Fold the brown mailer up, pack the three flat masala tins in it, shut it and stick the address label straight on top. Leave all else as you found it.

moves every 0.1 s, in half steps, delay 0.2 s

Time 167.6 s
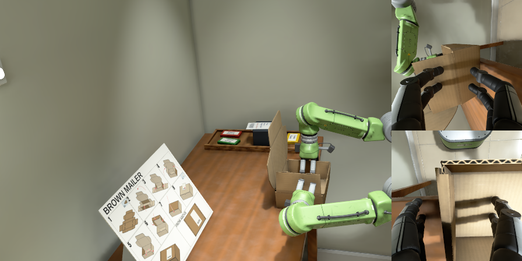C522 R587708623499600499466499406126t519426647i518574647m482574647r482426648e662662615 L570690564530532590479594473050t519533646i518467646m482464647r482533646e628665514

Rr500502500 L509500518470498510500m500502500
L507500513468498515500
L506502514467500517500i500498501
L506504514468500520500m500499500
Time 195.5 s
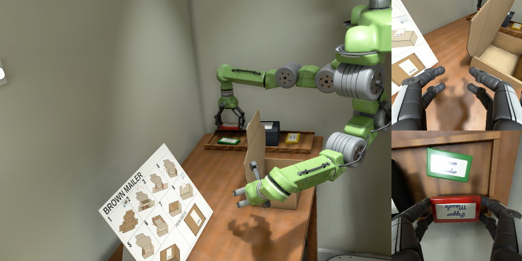C522 R519693739500600500407500536090t518445647i518551647m482551647r482446647e585627698 L524682556472557577594500534045t519531646i518469646m482469646r482531647e601650557

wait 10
R503476499500484500500
R503452499500468500500
R504446497500462500500
R509454496500462500500
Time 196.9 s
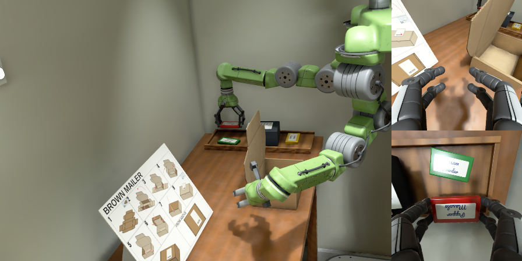C522 R519690739500600500404500529090t518445647i518551647m482551647r482446647e585627698 L524682556472557577594500534045t519531646i518469646m482469646r482531647e601650557

R513464493500462500500
R516474490500462500500
R522484487500462500500
R526488484500462500500
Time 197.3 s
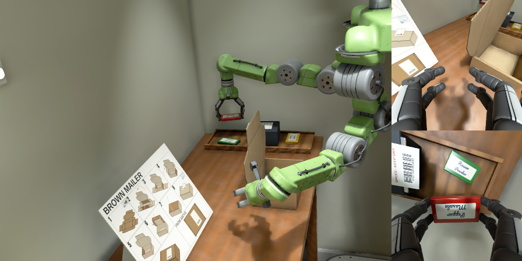C522 R521680738500600500400500496090t518445647i518551647m482551647r482446647e587625697 L524682556472557577594500534045t519531646i518469646m482469646r482531647e601650557

R530494481498462499500
R530496479498464499500
R530500479500464500500
R528500480500462500500
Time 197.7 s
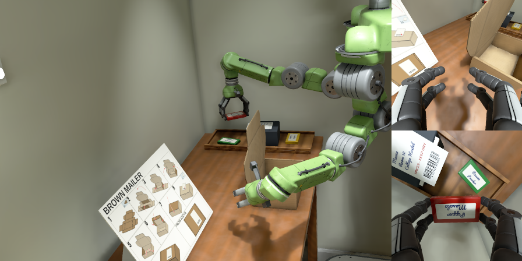C522 R527679734500600500405500468090t518445647i518551647m482551647r482446647e592629694 L524682556472557577594500534045t519531646i518469646m482469646r482531647e601650557

R530500479499462497500
R530498479499462497500
R530498479500462500500
R530500479500464500500e521522484
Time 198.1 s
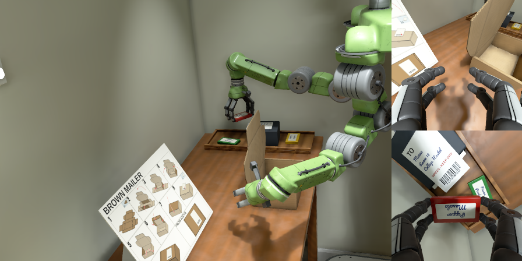C522 R533679730500600500417500445090t518445647i518551647m482551647r482446647e596632691 L524682556472557577594500534045t519531646i518469646m482469646r482531647e601650557

R530500479498464499500e521520486
R530500481498462499500e521512486
R530498481500462500500e522506487
R530500481500462500500e524500483 Le500500500
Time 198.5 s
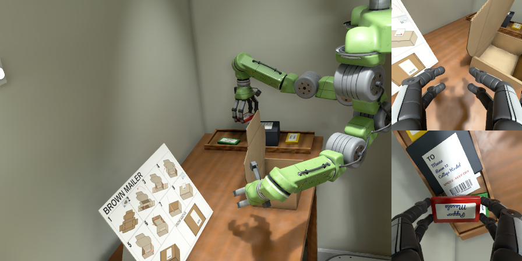C522 R539679726499600500436500423090t518445647i518551647m482551647r482446647e602637687 L524682556472557577594500534045t519531646i518469646m482469646r482531647e601650557

R530500479500462500500e524498483 Le500504500
R528500480501466498500e523498485 Le500506500
R517500488499480497500
R506498496498494499500
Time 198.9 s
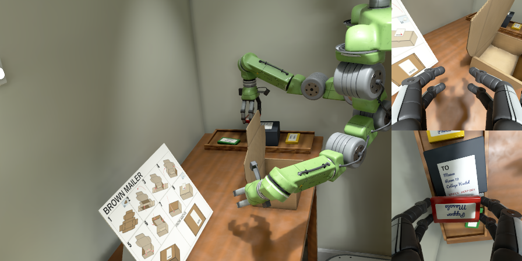C522 R546679721500600501463500407090t518445647i518551647m482551647r482446647e610638682 L524682556472557577594500534045t519531646i518469646m482469646r482531647e601651557

hold
R502500501500500500500
hold
R503498499
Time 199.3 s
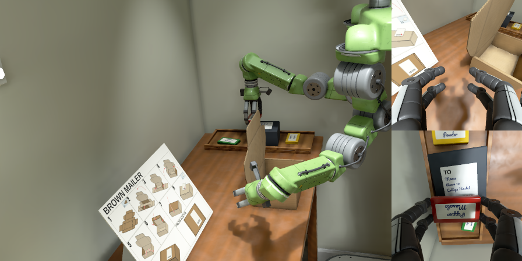C522 R546679721500600500466500406090t518445647i518551647m482551647r482446647e610638682 L524682556472557577594500534045t519531646i518469646m482469646r482531647e601651557

B494505500
B485515500
B474525500
B466533500
B460538501
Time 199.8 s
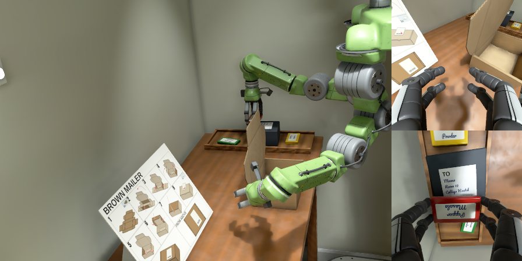C522 R548680717500600499466499406090t518445647i518551647m482551647r482446647e614638675 L526682552472558577594500534045t519531646i518469646m482469646r482531647e604650549

B458540501
B460539500
B464534500
B471527500
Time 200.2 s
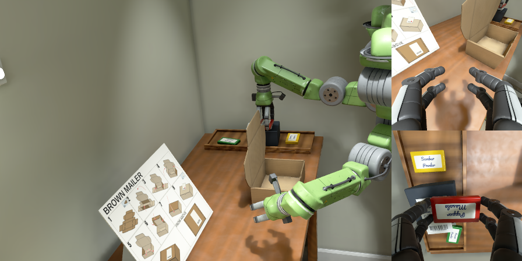C522 R558679696500600500466500406090t518445647i518551647m482551647r482446647e622638658 L536681531472557577594500535045t519531646i518469646m482469646r482531647e613650533

B481518500
B492509500
hold
hold
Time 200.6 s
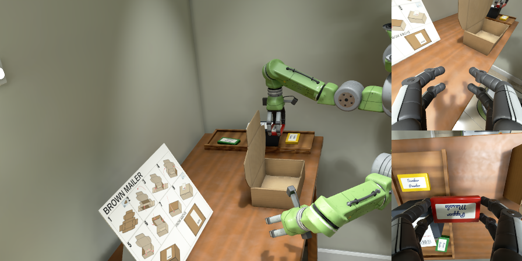C522 R567678679500600500466500406090t518445647i518551647m482551647r482446647e630638641 L545681514472557577594500534045t519531646i518469646m482469646r482531647e621651516

hold
hold
hold
hold
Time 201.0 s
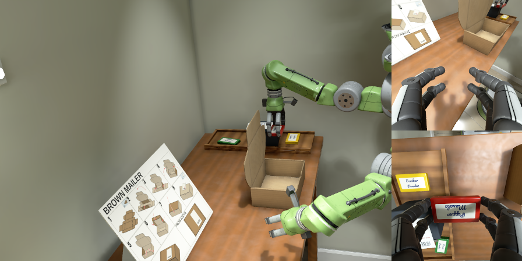C522 R566680681500600500466500406090t518445647i518551647m482551647r482446647e630638642 L544682516472558577594500534045t519531646i518469646m482469646r482531647e621651516

hold
hold
hold
hold
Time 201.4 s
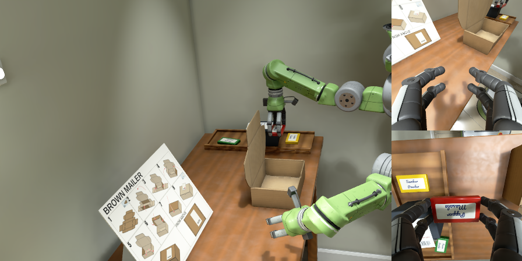C522 R566679679500600500466500406090t518445647i518551647m482551647r482446647e630638642 L544682515472557577594500534045t519531646i518469646m482469646r482531647e621651516

R503490499e500492500 L503490499e500492500
R503474499e500476500 L503474499e500476500
R503460499e499462502 L503462499e500464500
R503458499e499460502 L503460499e500460500
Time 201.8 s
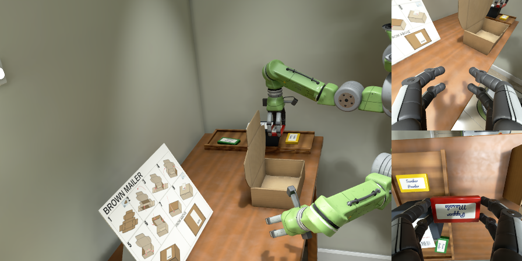C522 R566678680500600500466500406090t518445647i518551647m482551647r482446647e630635642 L544680515472557577594500534045t519531646i518469646m482469646r482531647e621648516

R503466499e499466502 L503466499e498466499
R502482501 L502480501e498482499
R502494501
hold
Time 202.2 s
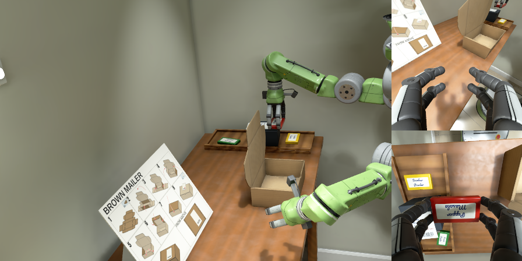C522 R566670680500600500466500406090t518445647i518551647m482551647r482446647e630629642 L544673515472557577594500534045t519531646i518469646m482469646r482531647e621642516

hold
L503498499
R504498497
R507510468
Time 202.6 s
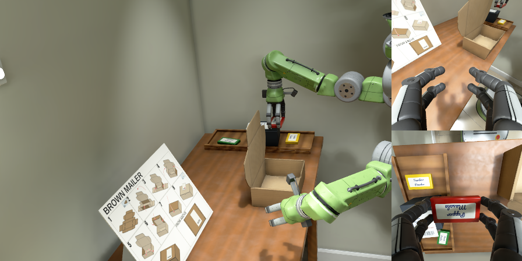C522 R566670680500600500466500406090t518445647i518551647m482551647r482446647e630628642 L544672515472557577594500534045t519531646i518469646m482469646r482531647e621641516

R513526428499500497500
R516534405498500495500
R517534399
R517534399497500496500
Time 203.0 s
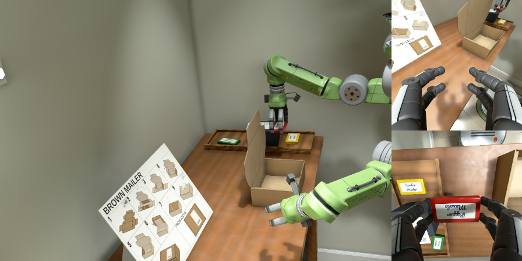C522 R568675667502600500466500406090t518445647i518551647m482551647r482446647e635631635 L544672515472557577594500534045t519531646i518469646m482469646r482531647e621641516

R513534399497500496500
R500526397
R487516397
R475506398499500502500
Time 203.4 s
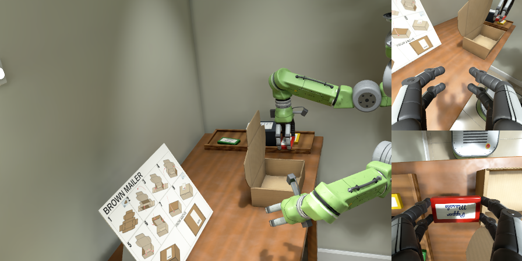C522 R570682644504600499466501406090t518445647i518551647m482551647r482446647e641634626 L544672515472557577594500534045t519531646i518469646m482469646r482531647e621641516

R468502399
R463500399500500504500
R464502402
R468522412498500504500
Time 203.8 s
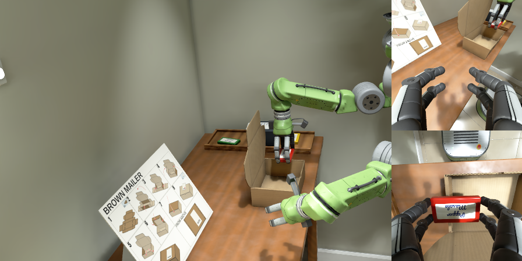C522 R563683622502600500466501406090t518445647i518551647m482551647r482446647e638633620 L544672515472557577594500534045t519531646i518469646m482469646r482531647e621641516

R471552429498500504500
R480580459498500504500t500514500i500479499r500525500
R488596487
R496576503
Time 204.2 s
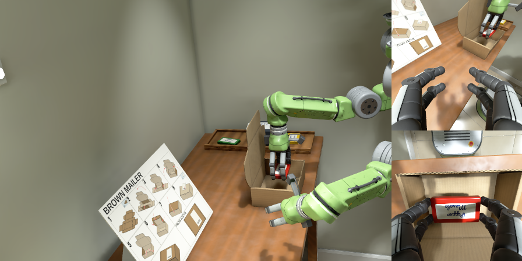C522 R557691607501600500466501406090t518445647i518551647m482551647r482446647e633635616 L544672515472557577594500534045t519531646i518469646m482469646r482531647e621641516

R500540504
R503518504
R504512502
R502508501
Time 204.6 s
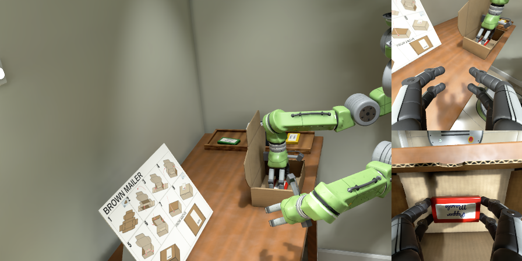C522 R556705606501600500466500406089t518446647i518551647m482551647r482446647e632641615 L544672515472557577594500534045t519531646i518469646m482469646r482531647e621641516

Re503520499
Re500520500 Le500498500
hold
hold
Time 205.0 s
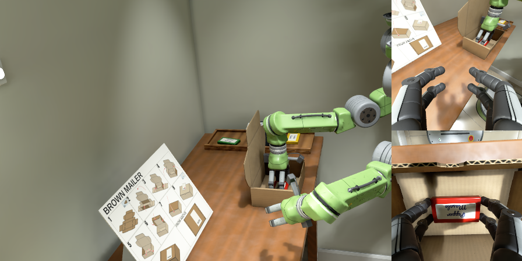C522 R556706606500600500466500406089t518446647i518551647m482551647r482446647e632643615 L544672515472557577594500534045t519531646i518469646m482469646r482531647e621641516

hold
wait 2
R503498504
hold
hold
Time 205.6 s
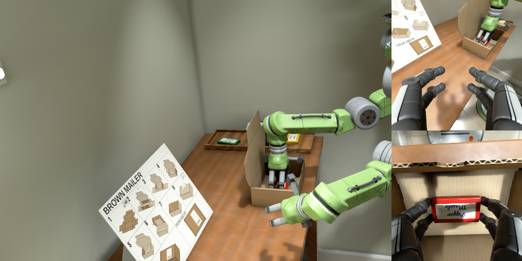C522 R556706606500600500466500406089t518446647i518551647m482551647r482446647e632645616 L544672515472557577594500534045t519531646i518469646m482469646r482531647e621641516

R502500501t500512500i500481499m500480499r500522500
Rt500505500i500491500m500491500r500510501
Rt500499500i500501500m500501500r500499500
hold
Rt500499500i500502500m500502500r500499500 L502498501
Rt500498500i500502500m500502500r500498500
Rt500496500i500504500m500504500r500496500
Rt500493500i500509500m500509500r500490500
